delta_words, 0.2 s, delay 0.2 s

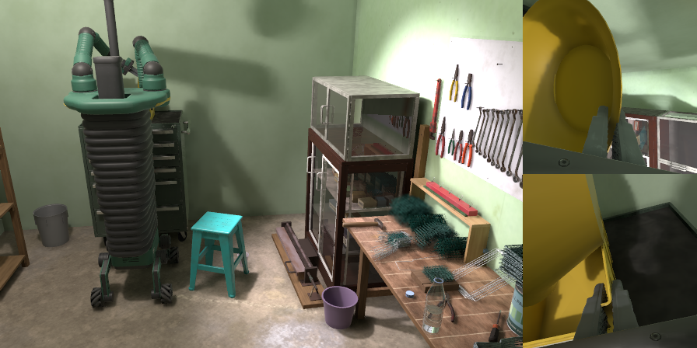R -794 590 3032, -12 57 81, 99 1 14, 9. L -846 370 3081, 75 59 31, 65 -74 -15, 8. Base. Camera 1021, 0 34 94, 100 0 0

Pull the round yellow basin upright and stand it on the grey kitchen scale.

R right 1 down 2 ccw 1 tipright 1 close 9 L left 5 near 1 tipaway 1 cw 1 close 8
